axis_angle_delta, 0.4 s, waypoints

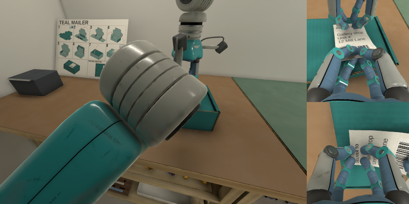R 525 5 95, 0 0 -100, -76 65 0, 16, tips 0 -15 123, 15 0 123, 0 15 123, -15 0 123. L 436 0 102, 86 -19 -47, 25 -66 71, 0, tips 0 7 123, 7 0 123, 0 -7 123, -6 0 124. Base. Head 13 34. Camera 163 19 258, 81 18 -56, 22 -98 0

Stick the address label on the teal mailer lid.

right position: 0.0 0.2 -0.1; rotation: 0.11 -0.26 -0.96 0.7; gripper: 1.6; thumb: 0.0 0.0 0.0; index: 0.0 0.0 0.0; middle: 0.0 0.1 0.0; ring: 0.0 0.0 0.0
left position: 0.0 0.1 -0.1; rotation: -0.10 0.94 0.32 0.5; gripper: 0.0; thumb: 0.0 -0.7 -0.4; index: -0.9 0.1 -0.5; middle: 0.0 1.3 -0.7; ring: 1.5 0.1 -0.9
base: 0.0 0.0 0.0
head: 0.2 -0.2
